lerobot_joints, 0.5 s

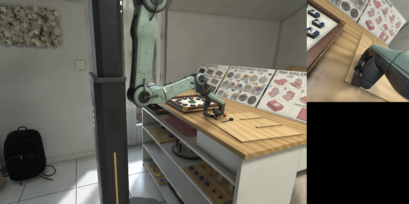R joints -6 -13 118 -11 -70 19, 489 23 8, 0 0 -100, 98 -21 0, 13, tips 22 34 129, 23 79 131, 8 52 89, -13 49 80. Torso joints 725. Base. Camera -231 -804 371, 37 90 -25, 93 -38 0
{"j1.pos": -5.9, "j2.pos": -12.7, "j3.pos": 118.1, "j4.pos": -11.5, "j5.pos": -70.2, "j6.pos": 18.8, "grip.pos": 11, "thumb_x.pos": 22.4, "thumb_y.pos": 33.8, "thumb_z.pos": 129.1, "index_x.pos": 23.0, "index_y.pos": 79.2, "index_z.pos": 130.8, "middle_x.pos": 7.8, "middle_y.pos": 52.3, "middle_z.pos": 89.1, "ring_x.pos": -13.4, "ring_y.pos": 48.5, "ring_z.pos": 79.9, "t1.pos": 724.6, "forward.pos": 0.0, "left.pos": 0.0, "turn_left.pos": 0.0}

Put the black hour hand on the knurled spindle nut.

{"j1.pos": -5.9, "j2.pos": -12.8, "j3.pos": 117.6, "j4.pos": -11.5, "j5.pos": -69.6, "j6.pos": 19.0, "grip.pos": 4, "thumb_x.pos": 22.4, "thumb_y.pos": 38.2, "thumb_z.pos": 129.1, "index_x.pos": 23.9, "index_y.pos": 70.4, "index_z.pos": 130.6, "middle_x.pos": 7.8, "middle_y.pos": 53.1, "middle_z.pos": 89.3, "ring_x.pos": -13.4, "ring_y.pos": 48.5, "ring_z.pos": 80.0, "t1.pos": 724.6, "forward.pos": 0.0, "left.pos": 0.0, "turn_left.pos": 0.0}
